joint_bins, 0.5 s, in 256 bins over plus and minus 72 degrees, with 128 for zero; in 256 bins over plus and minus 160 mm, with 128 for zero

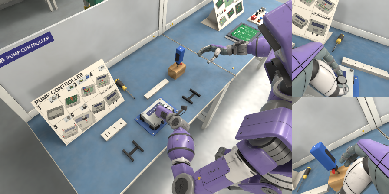R joints -20 75 14 103 -7 15 147, 456 -356 180, 39 82 -42, 91 -42 0, 75, tips 15 2 124, 21 92 125, 4 92 125, -12 92 122. L joints 51 44 -66 111 -1 -38 119, 491 33 84, 23 -73 -64, -96 -28 -2, 9, tips 15 -30 124, 15 -63 125, 7 -45 62, -10 -43 56. Torso joints 476. Base. Camera 214 596 1006, 35 -48 -80, -82 -57 -2

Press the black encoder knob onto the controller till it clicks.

128 128 128 128 128 128 128 200 128 128 128 128 128 128 128 128 128 128 128 128 125 126 130 128 123 124 130 0 128 128 128 128 128 128 128 128 128 128 128 128 128 128 128 128
